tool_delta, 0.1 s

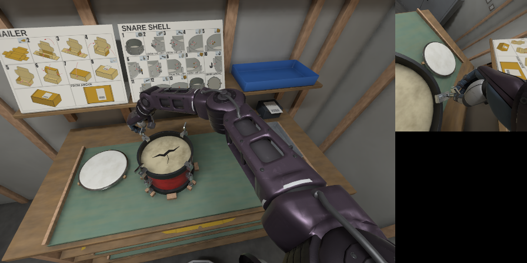R -234 477 469, 5 97 24, -100 5 0, 4, tips 12 31 105, 20 48 105, 5 47 106, -8 36 48, -18 35 43. Base. Head -22 46. Camera 705, 0 72 69, 100 0 0

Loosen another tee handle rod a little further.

R499503500505503499496t500509497i499495499m500495498r500499501l500500500 B500500500 E501500
